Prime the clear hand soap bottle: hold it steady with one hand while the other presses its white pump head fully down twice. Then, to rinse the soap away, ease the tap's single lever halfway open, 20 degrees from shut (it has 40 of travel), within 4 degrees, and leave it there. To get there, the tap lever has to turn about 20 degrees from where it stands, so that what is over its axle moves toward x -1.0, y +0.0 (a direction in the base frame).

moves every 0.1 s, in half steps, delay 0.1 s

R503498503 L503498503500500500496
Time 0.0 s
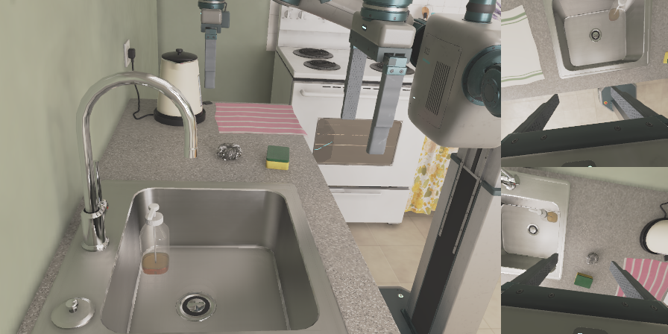C527 R477580530500600500491500600128e527525597 L546564413500600500491500600128e627496385

L503504503500500503500
L503514503504498507490
L504536502508494514500
L506560500513492523489
L506580500516488532500
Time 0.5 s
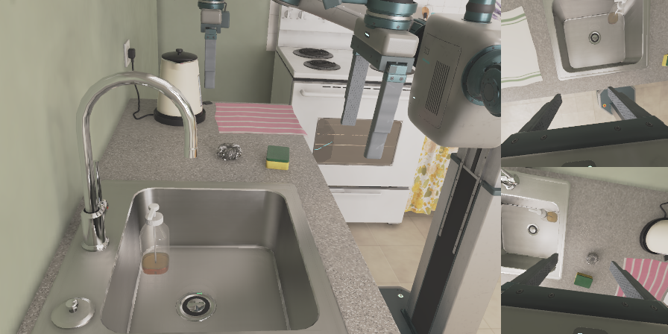C527 R477580530500600500491500600128e527525597 L546568413495600502489497599103e629498383

L504590502519488537489
L504582504517488536500
L501564507516492529500
L500548508512494522500
L501540507509494519500e511652471
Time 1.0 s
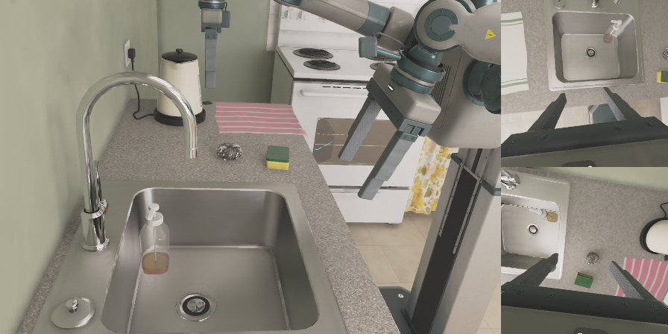C527 R477580529500600500491500600128e527525597 L547584412472595513484482597092e642526370

L501538507508494517488e489690477
L497538511509494519500e476720489
L491540511511492520500e471712508
L488544514512492522489e487686521
L482544522513490526500e496658531
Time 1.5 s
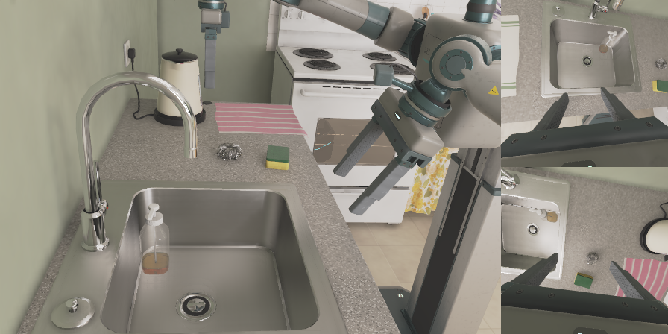C527 R477580529500600500491500600128e527525597 L545593414458589518483473595069e641566366

L472544534515488530484
R503500503499500501500 L466538540
R500504500500498503500 L463530543505494509500
R499508499498498504500 L465520541500496497500
R499512499 L466516540497498491500e451444486
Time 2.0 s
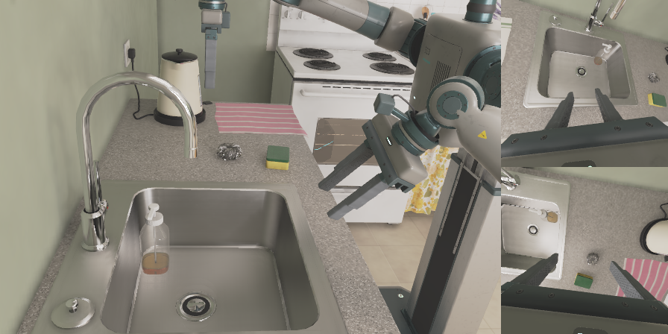C527 R477581529499600500490500600128e527526598 L539601421445581522482463591053e640591371

R499514499498496504495 L468516539496498490489e428472499
R499522496497494506500 L465510541495498488500e402522515
R496532490495492510500 L459506547495498488500e380546530
R492540488495490513500 L453500552495500488500
R489548485495488515496 L446498559496500487490
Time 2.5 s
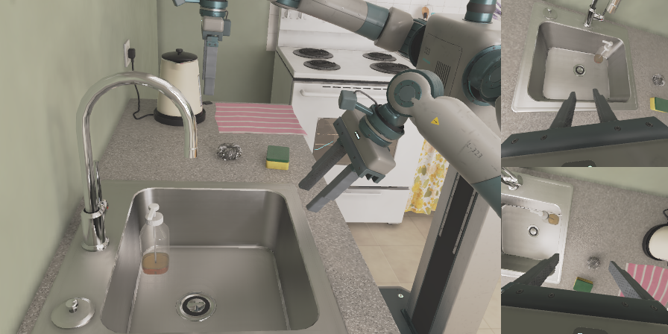C527 R476585528495600498487501599123e527527599 L531604429452586518477468592042e625588371

R485562481494486520500 L434494573495500486500
R485574473491482525496 L422492586493500484490e331502571
R483582464491480528500 L413488595492500483500e335468569
R483582456491480528497 L408488594492498483489e351436563
R485578446491480525500 L406490590492498483500e365422563
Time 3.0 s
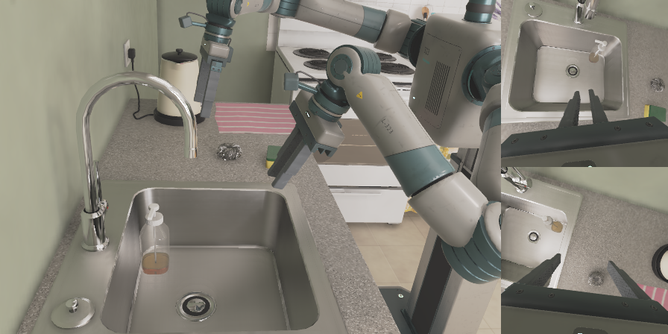C527 R472598523482598493477503597115e525534603 L517604442461591516475473593022e593591383

R489574436491482525500 L404496584492498480489e375416568
R491570429491484522500 L400500577492498480500e384414572
R491564423492484521495 L394504571492498480500e391424583
R493560419494486520500 L389510563494498481500e396446597
R494556415494486520500 L384516554492498483500
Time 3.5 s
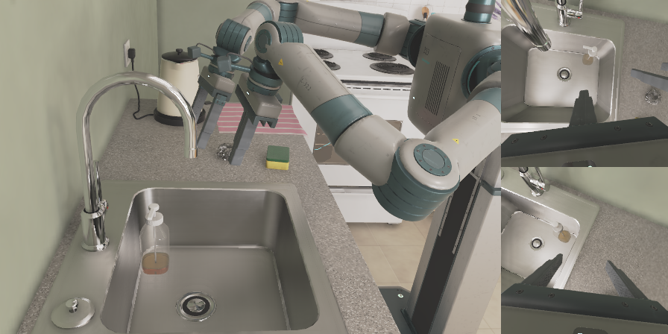C527 R469614510467593484464503593107e523544599 L496604459475596510470483594000e567574397

R496556411492486518500 L382524544492498483500
R496554414492486518495 L383530533492498483500
R494552418492488518500 L386534522494498481500
R496546422494488517500 L391536515493498484500
R497540429494488517500 L405534509495498486500
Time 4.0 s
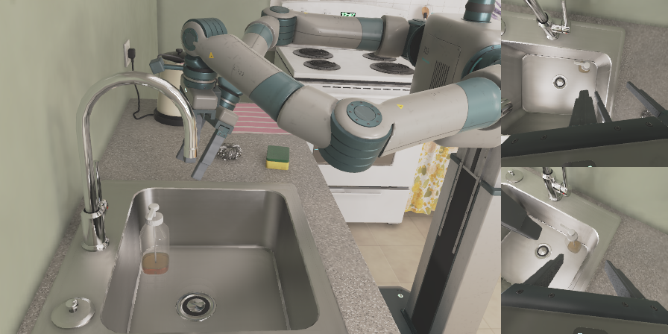C527 R467627490457587476454502589102e523553587 L469609468491600504467493594000e547567421

R498536439495490515500 L418530509495498488500
R500530450495492513500 L432526506495498491500
R501520463497494508497 L449520507496500496500
R502512476 L469514505497500497500
R502504487
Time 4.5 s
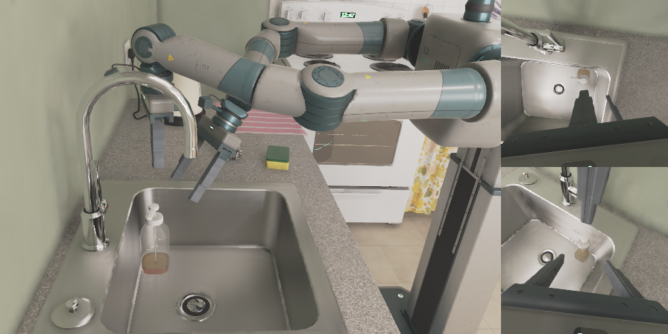C527 R467634479452583471449500586099e523559579 L454614469500600500466500594000e537560446

L497504500
R503500500499500501500
hold
R503498503
hold
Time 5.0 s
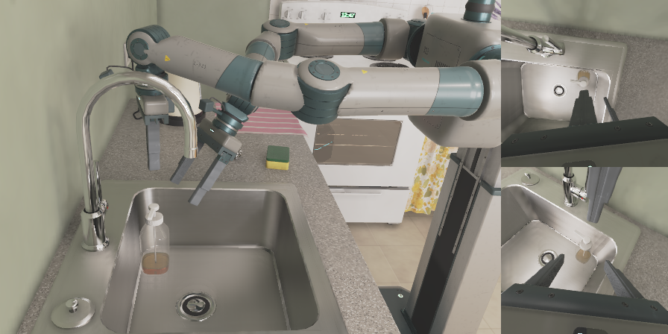C527 R467635477451582470448500586099e524560577 L452615469500600500466500594000e535559451

hold
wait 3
R503496503 L508498503
L511496503
hold
R504496502
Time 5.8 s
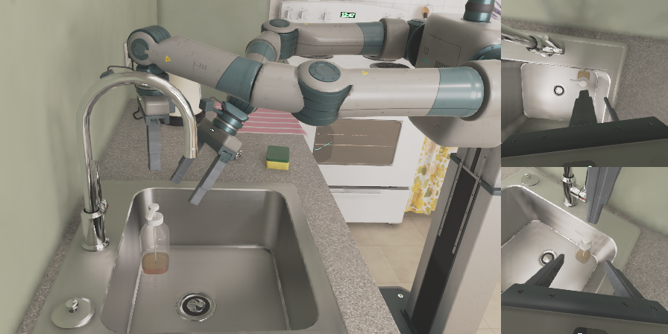C527 R467634478451582470448500586099e523560578 L453615469500600500465500594000e536559451

hold
hold
hold
R492510497500500500497 L504504502
R481524491500500500492 L504512502
R465546480 L501526501
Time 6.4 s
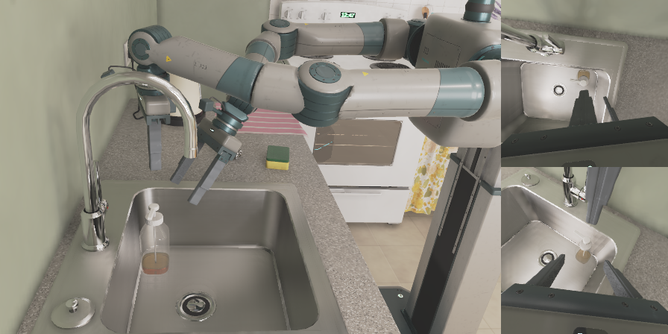C527 R466635477451582470448500586091e524560577 L453616469500600500466500594000e536559450

R456562473 L500540500
R450574470 L499548499
R450578470 L499554499
R453574473 L500556497
R458570476 L500556497
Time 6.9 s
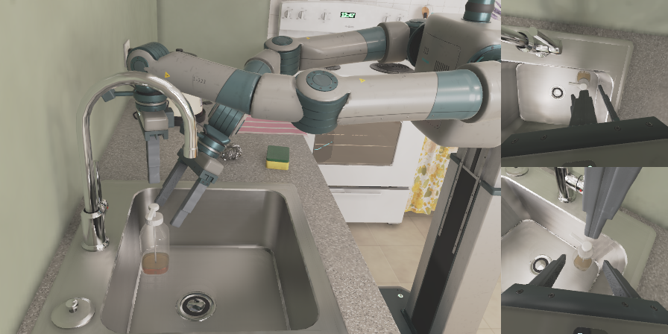C527 R457649471452582470448500585091e526570567 L452625469500600500466500594000e536564451

R465558480 L500550497
R474548484 L501544499
R481532491 L503534500
R489522494 L503522503
hold
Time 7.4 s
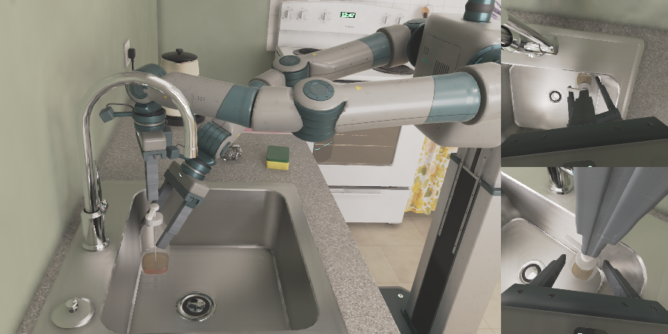C527 R450660467452582470448501585091e533580553 L451634468500600500466500594000e536568454

hold
hold
hold
R504496504501500501468
hold
hold
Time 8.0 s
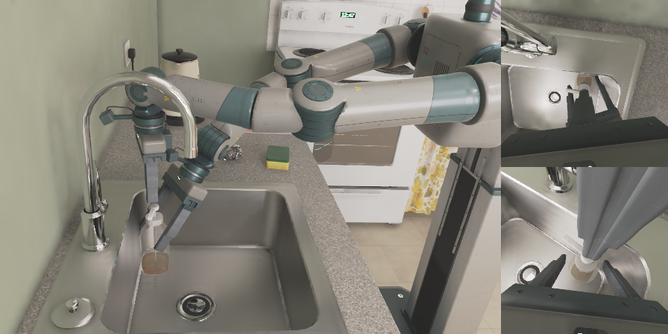C527 R449661467451582470448500586083e534582551 L451636468500600500466500594000e536569454

R504496504500500500500
hold
hold
hold
hold
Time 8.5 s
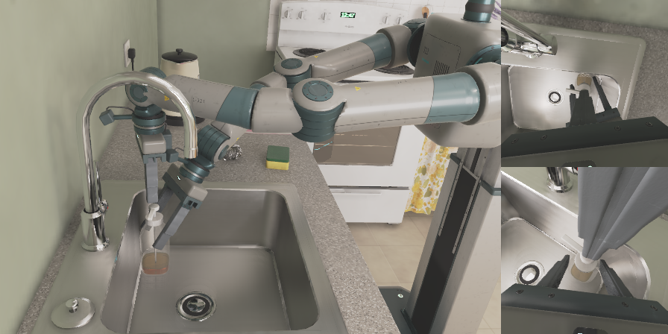C527 R449661467451582471448500585074e534581551 L451636468500600500466500594000e536569454

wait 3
L507512502
L507526502
L508540503
L506542503
R506494503 L506536503
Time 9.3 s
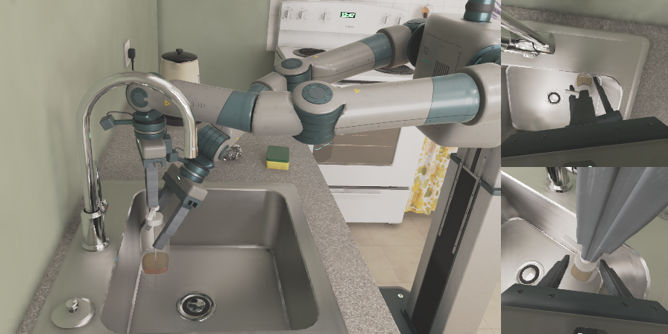C527 R449661467451582471448500586074e534582551 L451639468500600500466500594000e536571455

L507532502
R506494503 L507524502
hold
hold
hold
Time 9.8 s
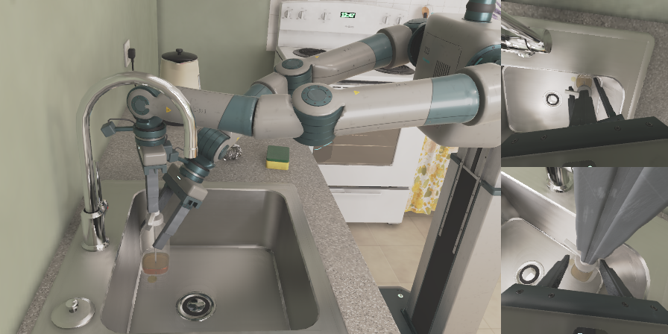C527 R449661467451582470448500586074e534582551 L451642468500600500466500594000e536572457

L506504500
L506488500
L506472500
L507460502
L507466502
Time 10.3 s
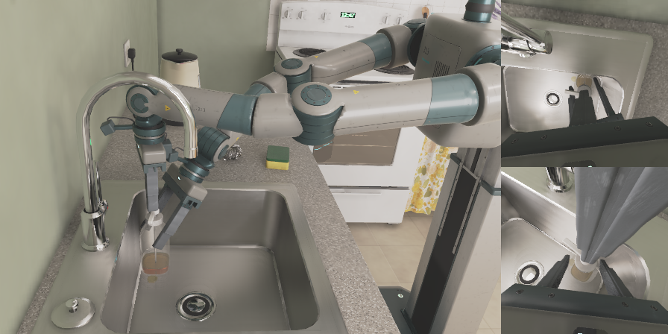C527 R449661467451582470448500586074e534582551 L451641468500600500466500594000e536571456

hold
L507496502
L506516503
L506530503
L506538503
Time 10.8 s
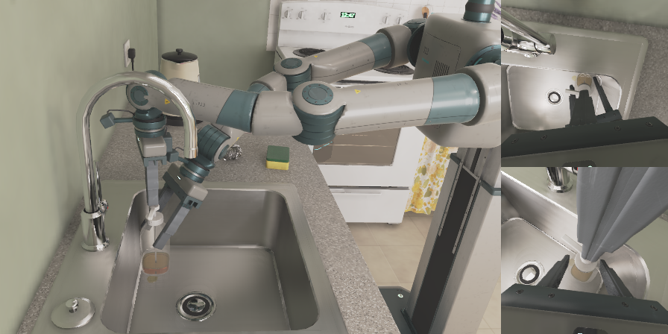C527 R449661467451582471448500586074e534581551 L451638468500600500466500594000e536571454

L507536502
L507534502
hold
hold
hold
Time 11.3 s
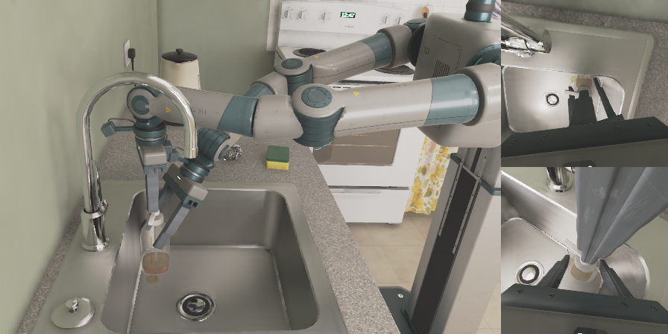C527 R449661467451582470448500586074e534582551 L451642468500600500466500594000e536573456

hold
hold
hold
hold
hold
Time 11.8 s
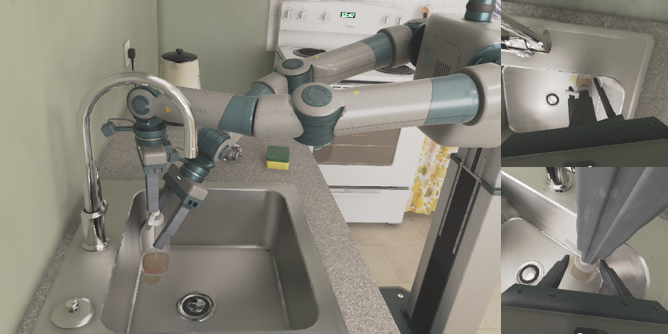C527 R449661467451582470448500586074e534582550 L451643468500600500466500594000e536572457

L506508500
L506490500e496490507
L504456499e496472498
L503422497499500501520e499456490
L496404493494498511500
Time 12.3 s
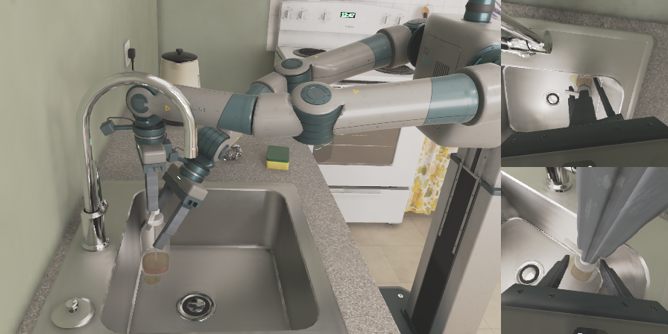C527 R449661467451582471448500586074e534582551 L451641468500600500466500594000e536571456

R504496504499500501518 L492398488492498521539
L485400481488496531500
R506498503500500500500 L480406478486496535514
R506498503 L471416475485496539500
R506496503 L470426473485496539496
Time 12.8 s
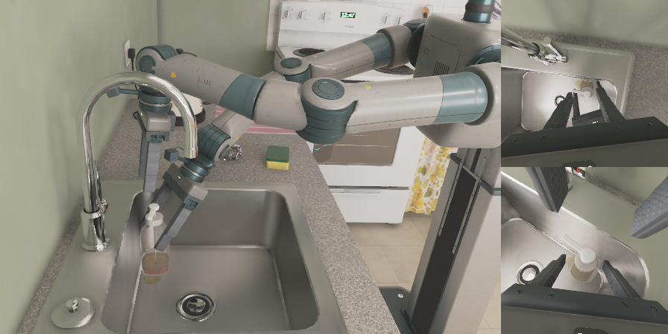C527 R449661467451582470448500586092e534581551 L448621465486599494464501593058e538565442

R511486509 L471440475485496539500
R518472513 L473450476485496539496
R532448522 L474456478483496540500e516498458
R547426530 L474458478483496540497e515504464
R555408539 L473460476483496540500e515504467
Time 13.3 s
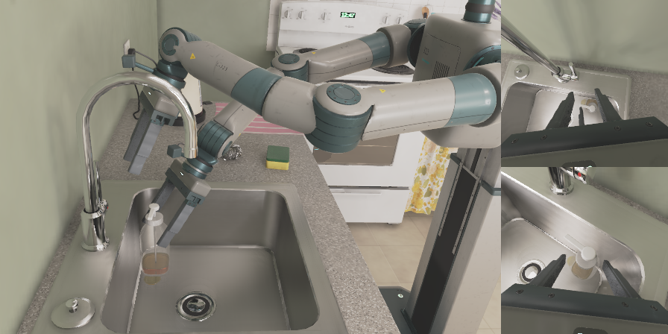C527 R451659468451582471448500586092e531578556 L442610460462591483461501592051e542564431

R561400545500500500503 L474460475485496539497
R556402554 L477464478486496538500
R549404567500500497512 L479466481488496534500
R538408579500500497500 L485474487491498525500
R531416592500500497511 L489482491492498518500
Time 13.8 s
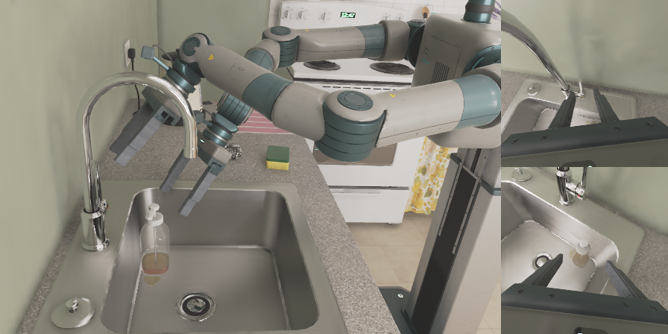C527 R461641476450581471448499586106e524563575 L436602454440575472458501591045e545565424

R522422600 L496488496
R518430604501500499508
R512436601
R510446589
R508458570
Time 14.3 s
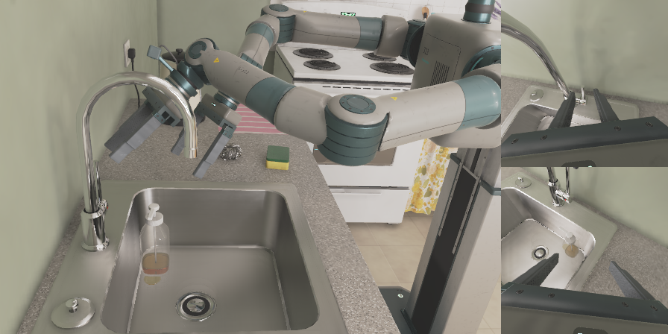C527 R466625495450582471448499586126e523551597 L434600452433567468457500590045e546566422

R505470547499500499500
R503484527
R504492513
hold
hold
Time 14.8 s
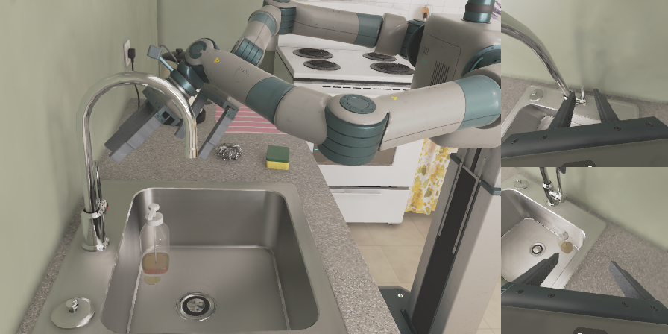C527 R467618506451582470448500586126e524548607 L434600452433567468457500590045e546566422

hold
hold
hold
R500500500 L500498500
hold
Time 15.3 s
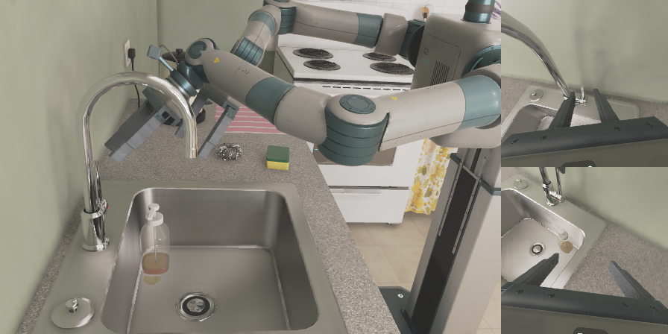C527 R467618506451582470448500586126e524547607 L434600453433567468457500590045e546566422

L500498500
hold
hold
L496502498500500500497
L489510494500500500495
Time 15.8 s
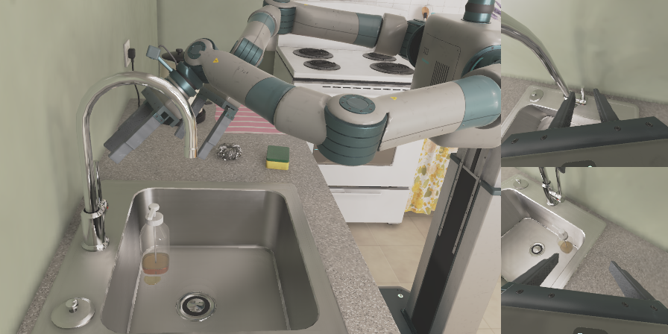C527 R466618506451582470448500586126e524548607 L434600452433567468457500590045e546566423

L481520488
L474526484499500501497
L468530481
L468532481
L471528483
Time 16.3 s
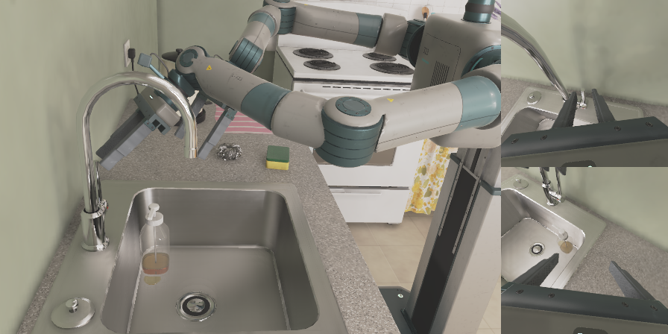C527 R466618506451582470448500586126e524548607 L429604450433567468457500590037e545568425

L475524485500500500497
L482516489
L488510492
hold
L500502500
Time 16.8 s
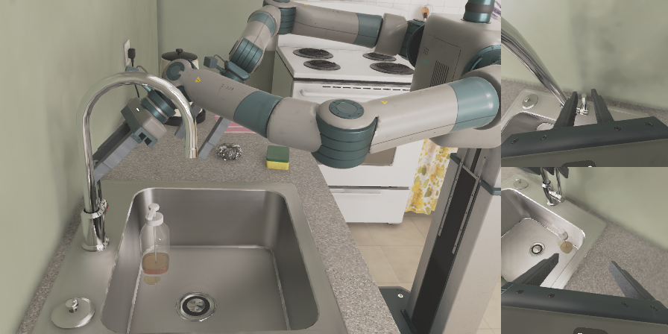C527 R466618506451582470448500586126e524548607 L424609446433567468457500590034e544570428

hold
L503498503500500500466
hold
hold
hold
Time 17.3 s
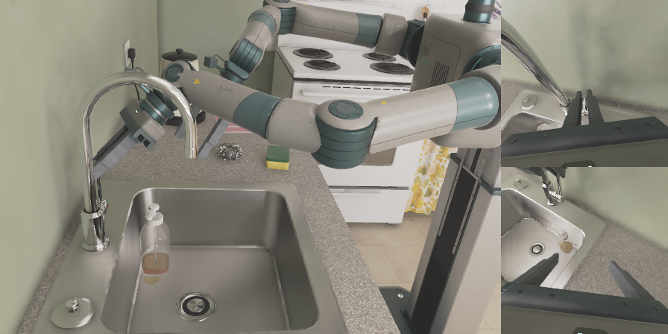C527 R466618506451582470448500586126e524548607 L423610446433567467457501590012e544570428

L503496503503500503500
L506496503503500509500
L510496502502500514500e513514479
R503498500 L514496503502502523500e520520465
R503498500 L517496503500502527500
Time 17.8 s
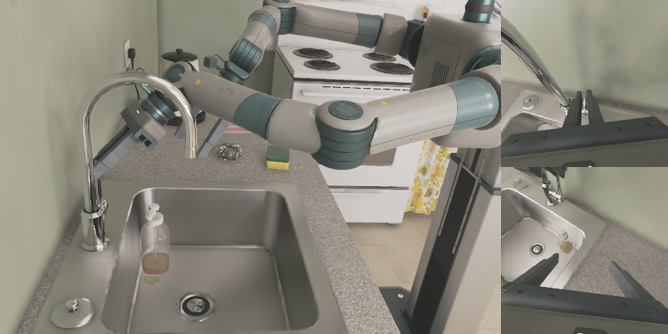C527 R466618506451582470448500586126e524548607 L424610446432565466456501590012e544570427

L520496504502502531500
L521498505500502533500
L521498505500502533500
L521500505502502531500
L517500503502502528500
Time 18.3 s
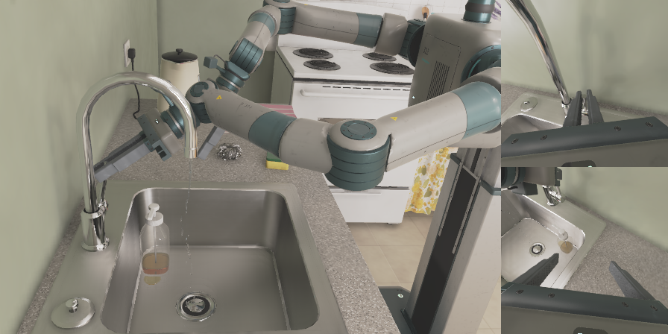C527 R466618506451582470448500586126e524548606 L428609446420549465457495590012e550576419

L514502503502502523500
hold
L506500503503502509500
hold
hold
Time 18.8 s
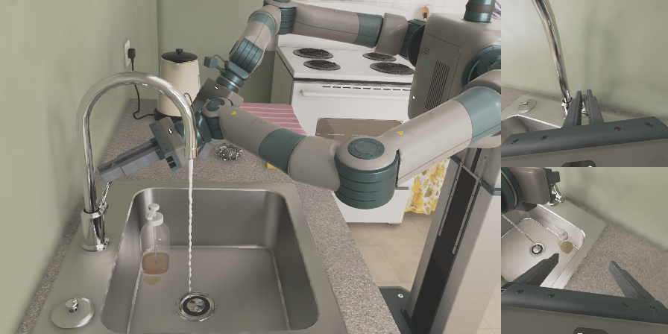C527 R466618506451582470448500586126e524548606 L430610447414538465459490590012e553582416

hold
L500500503504500502526
hold
hold
hold
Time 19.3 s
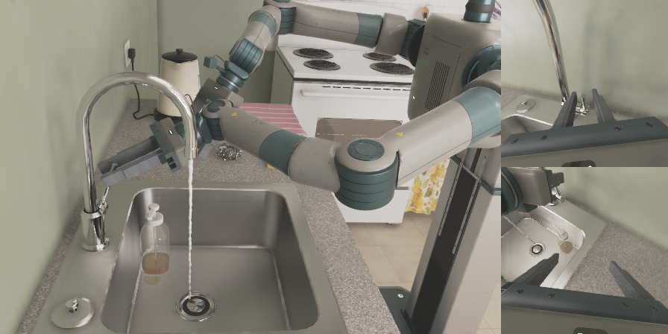C527 R466618506451582470448500586126e524548606 L430610447414538465459489590038e553583416

L506496500
L515492505
L529486511500500500503e505494490
L554472523e508492485
L574460535500502500532e511488479
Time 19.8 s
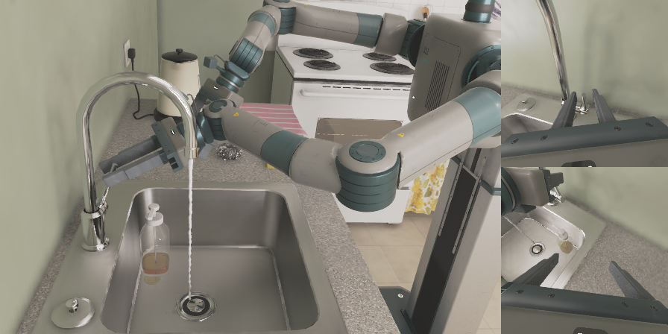C527 R466618506451582470448500586126e524548606 L432609447414538466459488590038e554583415

L586446548e508482482
L589438557500500500540
L580436559500500500540
L567442557500498500535
L551452546
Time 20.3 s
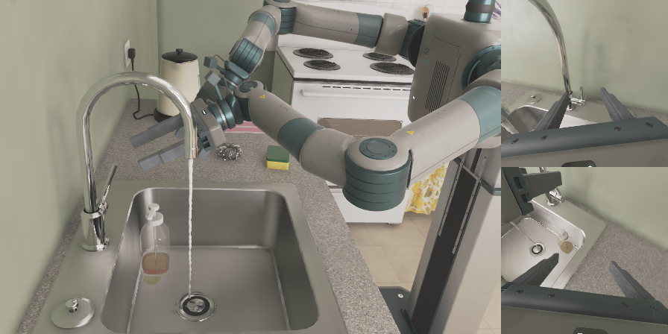C527 R466618506451582470448500586126e524548606 L447599457413537467460487591078e556579411

L536466532
L521480519
L511490509
hold
hold
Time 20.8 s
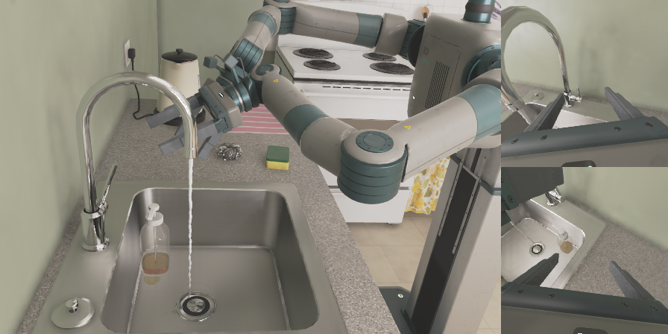C527 R466618506451582470448500586126e524548606 L454593463414537466459487590099e554577412

hold
hold
hold
hold
hold
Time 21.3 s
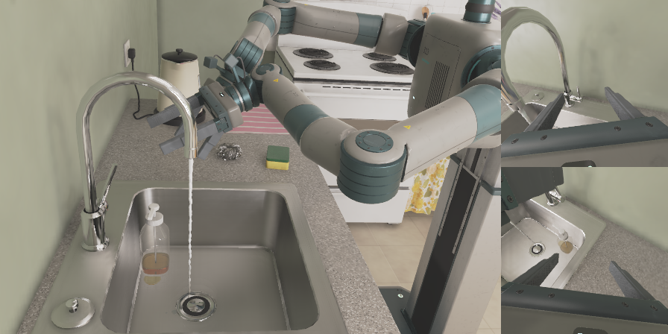C527 R466618506451582470448500586126e524548606 L454593463414537466459487590099e554577413

hold
hold
hold
hold
hold
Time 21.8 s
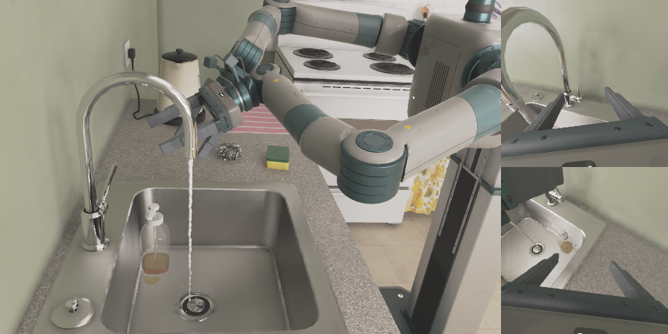C527 R466618506451582470448500586126e524548606 L454593463414537466459487590099e554577413

hold
hold
hold
hold
hold
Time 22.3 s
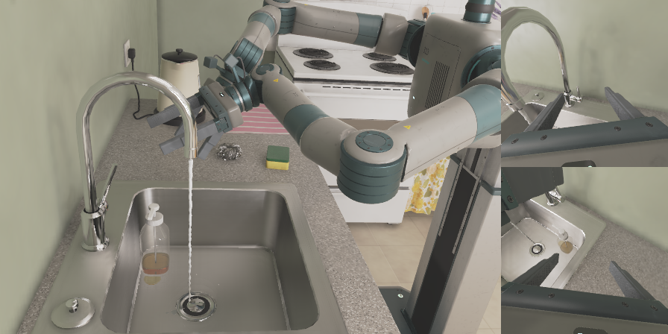C527 R466618506451582470448500586126e524548606 L454593463414537466459487590099e554577413

hold
hold
